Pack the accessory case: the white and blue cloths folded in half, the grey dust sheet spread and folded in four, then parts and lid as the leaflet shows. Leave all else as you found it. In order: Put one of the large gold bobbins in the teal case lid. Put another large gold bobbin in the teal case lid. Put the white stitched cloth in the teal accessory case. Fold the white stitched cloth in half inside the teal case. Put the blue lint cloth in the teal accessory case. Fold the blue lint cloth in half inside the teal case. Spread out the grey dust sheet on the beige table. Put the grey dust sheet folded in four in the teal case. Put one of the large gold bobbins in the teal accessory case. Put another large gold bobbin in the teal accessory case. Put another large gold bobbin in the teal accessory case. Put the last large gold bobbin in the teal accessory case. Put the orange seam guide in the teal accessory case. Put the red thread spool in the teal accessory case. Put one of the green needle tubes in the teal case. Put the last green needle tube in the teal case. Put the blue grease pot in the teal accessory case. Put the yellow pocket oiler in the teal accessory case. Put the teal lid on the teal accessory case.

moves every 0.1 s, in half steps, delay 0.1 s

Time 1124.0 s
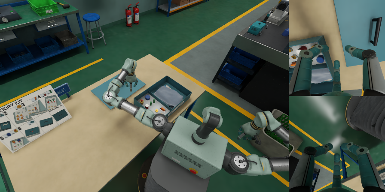C550 R680729359500600500415500552027t500479646i519511647m481511647e720686303 L485729463500600500410500544050t500533647i529483647m471483647e456696404

Re500508504 L449498447500494500500 B517498488
L451496449500494500500 B516498488
L452498450 B515498489
L455498453500496500500 B514497490
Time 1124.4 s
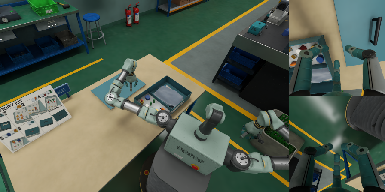C550 R686729360500600500417500555027t500479646i519511647m481511647e723687304 L485729463500600500410500544050t500533647i529483647m471483647e458700405

L458496453500496500500 B514497490
L461496458500494500500 B513498491
L465496463 B511498492
L467498467500496500500 B510499493
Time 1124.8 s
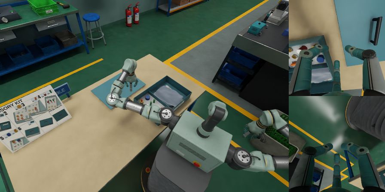C550 R690729362500600500418500557027t500479646i519511647m481511647e727687304 L485729463500600500410500544050t500533647i529483647m471483647e461701404

L470498467 B509499493
L475496471500498500500 B508499494
L479496478 B506498495
L485496481500498500500 B505499496
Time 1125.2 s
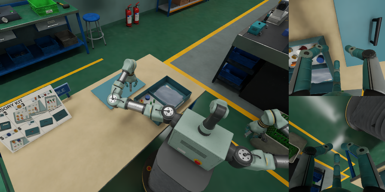C550 R693729362500600500419500559027t500479646i519511647m481511647e729687304 L484729463501600500410500544050t500533647i529483647m471483647e462701403

L488496484 B504500497
L491498489500498500500
hold
hold
